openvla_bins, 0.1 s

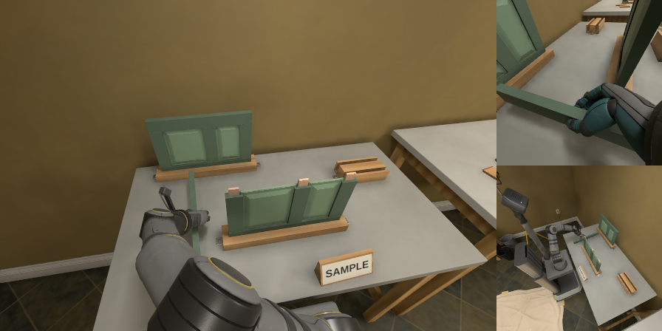R -168 152 711, -37 11 92, 93 10 36, 16, tips 13 26 104, 18 52 105, 3 55 105. Base. Camera 661, 1 -74 -67

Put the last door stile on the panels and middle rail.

128 127 128 128 128 128 3 128 128 128 128 128 128 128 128 128 128 128 128
